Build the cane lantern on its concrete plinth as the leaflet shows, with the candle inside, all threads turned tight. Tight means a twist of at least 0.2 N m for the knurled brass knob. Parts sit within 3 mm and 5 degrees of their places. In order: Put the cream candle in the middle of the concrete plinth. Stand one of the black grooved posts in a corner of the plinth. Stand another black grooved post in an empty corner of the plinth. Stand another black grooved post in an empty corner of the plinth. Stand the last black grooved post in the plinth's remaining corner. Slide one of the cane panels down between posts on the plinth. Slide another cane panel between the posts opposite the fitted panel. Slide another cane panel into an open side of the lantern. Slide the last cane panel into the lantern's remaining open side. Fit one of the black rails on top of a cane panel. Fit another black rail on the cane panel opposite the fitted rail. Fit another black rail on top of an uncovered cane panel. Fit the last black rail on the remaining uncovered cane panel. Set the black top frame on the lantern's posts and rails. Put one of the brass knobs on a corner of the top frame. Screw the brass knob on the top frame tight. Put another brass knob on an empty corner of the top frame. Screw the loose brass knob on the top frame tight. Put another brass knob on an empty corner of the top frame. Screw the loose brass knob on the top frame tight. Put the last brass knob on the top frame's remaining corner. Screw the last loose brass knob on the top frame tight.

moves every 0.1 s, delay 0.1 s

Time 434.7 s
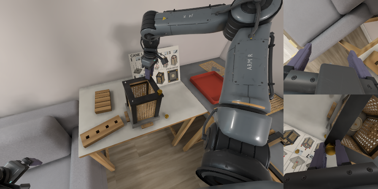C548 R515612381500600500448501414025e576526338 L387646263481596518545493589094e460635204 E437548

R500500500500551500500e502505503
R500500500500549501500e501501500
R500500500500536501500
R500500500500521500500
R500500500500510500500
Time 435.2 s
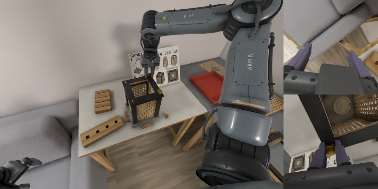C548 R515612381500600500401500486025e576526338 L387645263481596518545493589094e460635204 E437549

R500500500500504500500
hold
hold
R500500500500501500516
hold
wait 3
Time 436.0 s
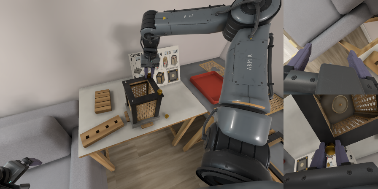C548 R515612381500600500400500491025e576527339 L387645263481596518545493589094e460635204 E437548

hold
R501495500
R501486499500499500500
R504479496500495501505e504487490
R509476490500488501500
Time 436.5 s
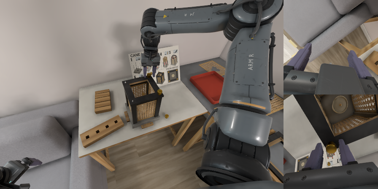C548 R515609380500600500400500491041e576526338 L387645263481596518545493589094e460635204 E437548

R516481483500481501500
R522491476501474502500e532493481
R526497473501469503500e538496478
R528500471501468502500
R526501473502469502500
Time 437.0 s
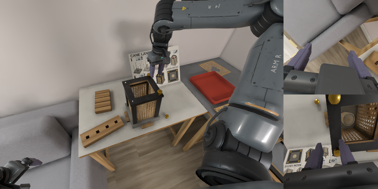C548 R525601370496600501412497453043e590521328 L387646263481596518545493589094e460635204 E437548

R522500476502472502500
R518500480502478501500
R515501485501483501500
R510501490500488501500
R506500494500493500500
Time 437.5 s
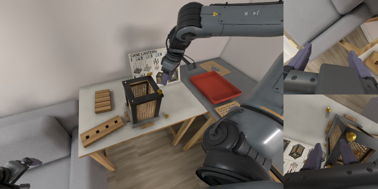C548 R536602358492600502444497417046e607523318 L387646263481596518545493589094e460635204 E437548

R505500495501494500500
R506501493501493500500
R506503493501493500500
R505504495500494500500
R504506496500495501500
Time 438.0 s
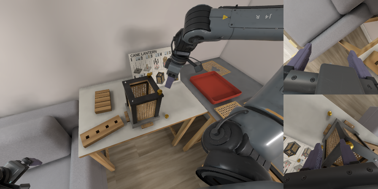C548 R540602355491600502456498410046e611523314 L387646263481596518545493589094e460635204 E437548

R504508496501496501500
R504512496501496500500
R503516497500496500500
R503523497500496500500e503505503
R504530496501495500500
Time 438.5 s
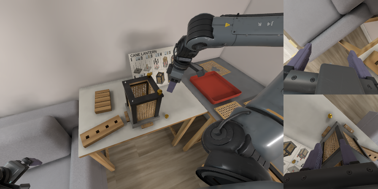C548 R542608353490599502464498407046e614526314 L387646263481596518545493589094e460635204 E437548

R504531496501495500500
R502524497500497501500
R502517498500498501500
R502515498
R502522498501498500500
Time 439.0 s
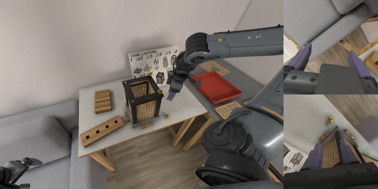C548 R544622351489599502471499404046e615530317 L387646263481596518545493589094e460635204 E437548

R503534497501496500500
R504546496501495500500
R504554496501495500500
R504554496501496500500
R503547496501497500500
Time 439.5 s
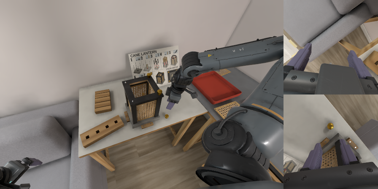C548 R545643349489599502478500402046e614537324 L387646263481596518545493589094e460635204 E437548

R502537498500497500500
R502526499500498500500
R501515499
hold
R500501500
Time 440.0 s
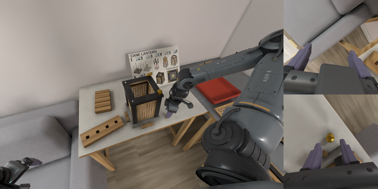C548 R546661348488599502482500402046e610545332 L387646263481596518545493589094e460635204 E437548

hold
hold
R501507500
R501514501
R500520501
R500522500
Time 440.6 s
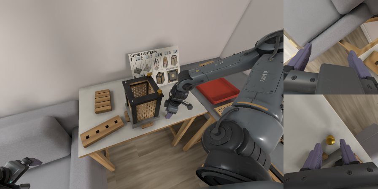C548 R547664348489599502482500402046e610547334 L387646263481596518545493589094e460635204 E437548

R500519500
R500514500
R500507500
R500502500
hold
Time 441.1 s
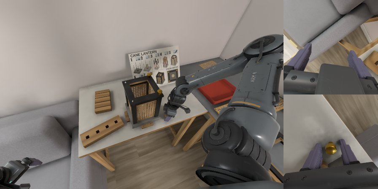C548 R547673348489599502482500402046e607552338 L387646263481596518545493589094e460635204 E437548

R500500500500500501460
R500500500500500501460
R500500500500500500460
hold
hold
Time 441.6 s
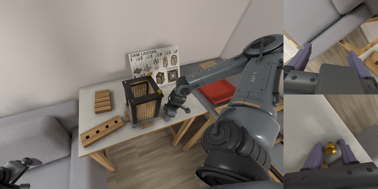C548 R546673348488599502482500402037e607552337 L387646263481596518545493589094e460635204 E437548

R500500500500500500470
hold
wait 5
R500490500
R500477500500499500500
R499463500500498500500
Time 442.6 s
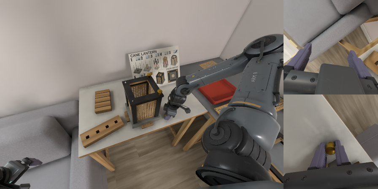C548 R546672348488599502482500402025e608551337 L387646263481596518545493589094e460635204 E437548

R498452500500497500500
R496443499500496499500
R496439499500495499500
R495440499500494499500
R494445498500493499500
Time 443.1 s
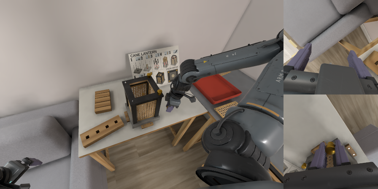C548 R545645348488599502488501401025e613537325 L387646263481596518545493589094e460635204 E437548

R493456498500493500500
R494467499500494500500
R496478499500496500500
R497485500500497500500
R496482500500496499500e500501501
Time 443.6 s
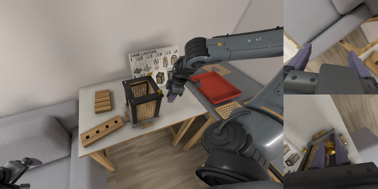C548 R542623347489599502499502400025e615530316 L387646263481596518545493589094e460635204 E437548

R494474499500494499500e502506504
R493469498500492500500e500502501
R493469498500492499500
R495477499500494499500
R496486499500495500500
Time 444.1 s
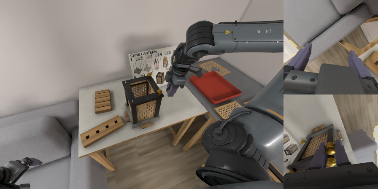C548 R540610346490599501510502401025e615529316 L387646263481596518545493589094e460635204 E437548

R495488499500495500500
R495488499500494499500
R495491499500494499500
R495495499500495500500
R495496499500495500500
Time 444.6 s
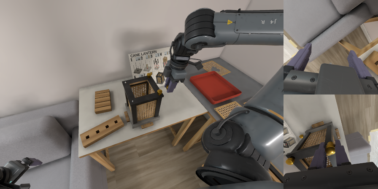C548 R537602345491600500522502402025e612525315 L387646263480596518545493589094e460635204 E437548

R494496498500494500500
R493497498500493500500
R493497499500492499500
R494498499500493499500
R495499499500494500500
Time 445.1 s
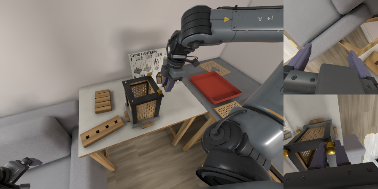C548 R533600345492600499534502406025e609524317 L387646263481596518545493589094e460635204 E437548

R495500498500494500500
R495500498500494500500
R494500499500493500500
R494500499500492500500
R493500498500493499500
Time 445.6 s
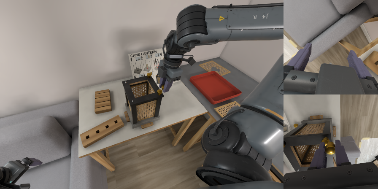C548 R530600344493600498545502411025e606523318 L387646263481596518545493589094e460635204 E437548

R493500498500493499500
R494500499500494500500
R495499499500495500500
R495499499500494500500
R494500498500493500500
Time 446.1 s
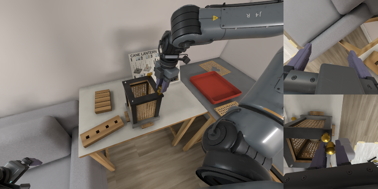C548 R527600343494600497556501417025e603521320 L387646263481596518545493589094e460635204 E437548

R493500498500492500500
R493500498500491500500
R493500499500492500500
R494500499500493499500
R491500498500490499500
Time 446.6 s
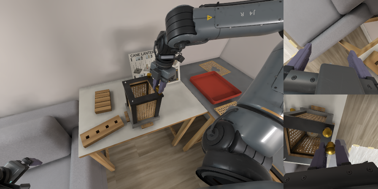C548 R523600342495600496567501426025e599520321 L387646263481596518545493589094e460635204 E437548

R487501496500485500500
R480502495499478500500e480497510
R474502494499471500500e473498514
R471503493498467500500e468494511
R470503492498466500500e467495510
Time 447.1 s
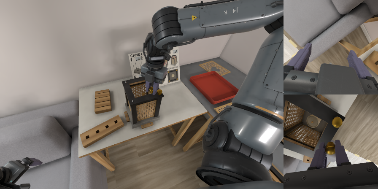C548 R514601340498600494589499455025e589517325 L387646263480596518545493589094e460635204 E437548

R471503492498467500500e467498510
R472503492498468501500e468500510
R474503494498471501500e472501509
R478502495498476501500e476503508
R485501496498482501500e483505507
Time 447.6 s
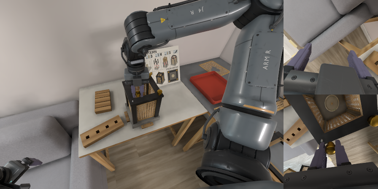C548 R499603336503599490599499515025e571516330 L387646263480596518545493589094e460635204 E437548

R490501497499488501500e489503504
R495501499499494501500e494501502
Re498500500
R500499500500500500500
hold
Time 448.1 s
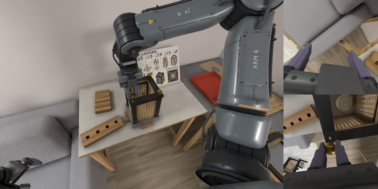C548 R494604334504599488594501534025e566517332 L387646263481596518545493589094e460635204 E437548

R500501500
R500508500
R500514501
R501513500
R500510500
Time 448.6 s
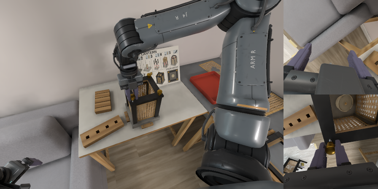C548 R494608334504599489594500534025e565518334 L387646263481596518545493589094e460635203 E437548

R500508500
R500506501500501500500
R500503501500508500500
R500501500500515500500
R501500500500518500500
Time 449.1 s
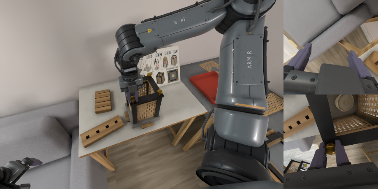C548 R494611334503599488596500526025e565520335 L387646263481596518545493589094e460635204 E437548

R501501500500518500500
R501501500500518500500
R501501500500518500500
R501501500500518500500
R501501500500519500500
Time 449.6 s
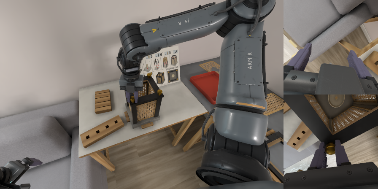C548 R494611334499599488600500492025e568523338 L387646263481596518545493589094e460635203 E437548

R501501500500519500500
R501501500500518500500
R501501500500518500500
R501501500500517500500
R501501500500511500500
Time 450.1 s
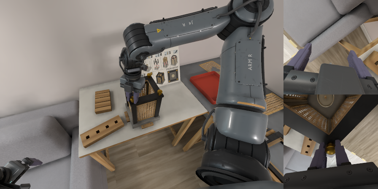C548 R493611334495599489592500461025e571526339 L387646263481596518545493589094e460635203 E437548

hold
hold
R500500500
hold
hold
hold
R501500500500500500515
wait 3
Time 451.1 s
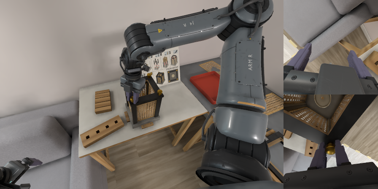C548 R493611334494599489588500453025e572527340 L387646263481596518545493589094e460635204 E437548

R500500500
hold
R500500500500499500500
R500500500502483501500
R500500500504463502500
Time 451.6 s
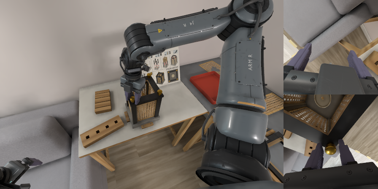C548 R494611334494599490590501456040e572527340 L387646263481596518545493589094e460635203 E437548

R500500500504453503500
R501500500504451503500
R500499501505451503500
R500499501504451502500
R500499500504451501500
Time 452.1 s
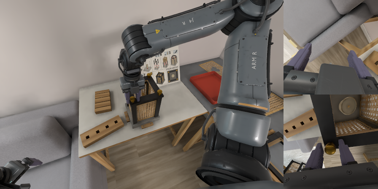C548 R494611334496600494594506534040e570521336 L387646263481596518545493589094e460635203 E437548

R500499500504451501500
R500500500503451501500e498500501
R500500500503451500500
R500500500503450500500e497503503
R500499500502450500500e498503503
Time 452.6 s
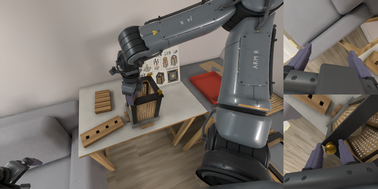C548 R494611335499600499519501598040e567518333 L387646263481596518545493589094e460635203 E437548

R501499500501451499500
R500499501501451500500e499503502
R500500500500451500500
R500501500500451500500e499499499
R500500500500450500500
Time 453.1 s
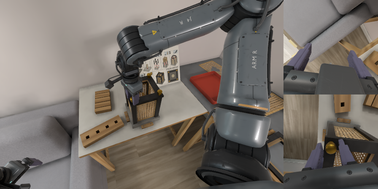C548 R494610335500600500432500573040e567519334 L387646263481596518545493589094e460635203 E437549

R500500500500452500461e500504503
R500500500500468500500
R500500500500487500500
hold
hold
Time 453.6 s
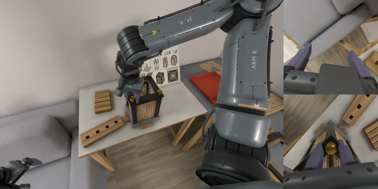C548 R494610334500600500403500523031e567519334 L387646263481596518545493589094e460635203 E437548

hold
R501500500500502500500
R501500500500519500500
R501500500500540500500e500507506
R501500500500551500500
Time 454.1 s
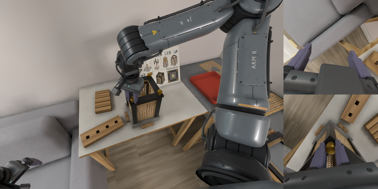C548 R494610335500600500409500542025e567519334 L387646263481596518545493589094e460635204 E437548

R501500500500554500500
R501500500500555500500
R501500500500555500500
R501500500500554500500e500508507
R501500500500554500500e500502501
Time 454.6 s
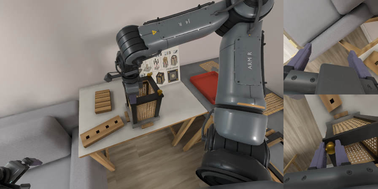C548 R494610335500600500489500599025e567523337 L387646263481596518545493589094e460635203 E437549

R501500500500554500500
R501500500500554500500
R501500500500554500500
R501500500500554500500e501496498
R501500500500554500500
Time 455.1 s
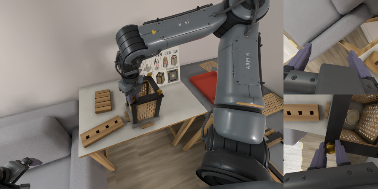C548 R494610335500600500580500561025e567524339 L387646263480596518545493589094e460635204 E437549

R501500500500554500500
R501500500500554500500
R501500500500554500500e501497497
R501500500500554500500e501494495
R501500500500554500500
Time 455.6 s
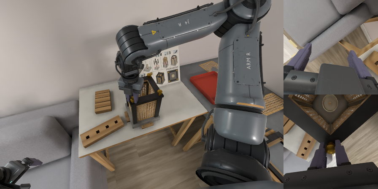C548 R494611335500600500593500463025e567524338 L387646263481596518545493589094e460635203 E437548

R501500500500554500500
R500500500501554500500e501501501
R501500500501554500500e500496497
R501500500500554500500
R501500500500554500500
